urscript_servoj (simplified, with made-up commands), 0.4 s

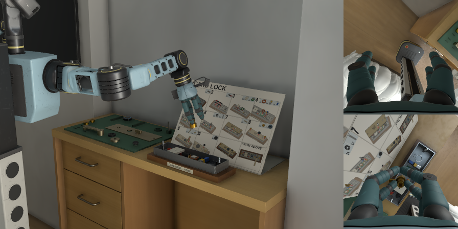R joints 81 119 -75 113 -102 86 -25, 294 -616 179, 14 -33 -93, -94 -34 -2, 0, tips 19 -8 129, 19 6 127, -19 14 131, -19 -15 131. L joints 131 86 -98 134 -64 111 -15, 299 301 257, 0 0 -100, 39 -92 0, 112, tips 19 66 131, 19 -66 131, -19 -66 131, -19 66 131. Torso joints 653. Base. Camera -1067 -1218 613, 85 44 -27, 46 -89 0
right: servoj([1.4224, 2.0763, -1.3042, 1.9763, -1.7744, 1.4955, -0.4361])
right: rq_move(255)
right: set_thumb([0.019, -0.008, 0.129])
right: set_index([0.019, 0.006, 0.127])
right: set_middle([-0.019, 0.014, 0.131])
right: set_ring([-0.019, -0.015, 0.131])
left: servoj([2.2877, 1.5042, -1.7117, 2.3410, -1.1186, 1.9373, -0.2539])
left: rq_move(0)
left: set_thumb([0.019, 0.066, 0.131])
left: set_index([0.019, -0.066, 0.131])
left: set_middle([-0.019, -0.066, 0.131])
left: set_ring([-0.019, 0.066, 0.131])
set_torso([0.653])
set_base([0.000, 0.000, 0.0000])

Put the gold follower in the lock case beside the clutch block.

right: servoj([1.3642, 2.0403, -1.5002, 1.7201, -1.8966, 1.3986, -0.0552])
right: set_thumb([0.019, -0.007, 0.128])
right: set_index([0.019, 0.004, 0.126])
right: set_middle([-0.019, 0.003, 0.126])
right: set_ring([-0.019, -0.004, 0.126])
left: servoj([2.2887, 1.5036, -1.7108, 2.3402, -1.1177, 1.9386, -0.2537])
set_base([0.000, 0.000, -0.0001])
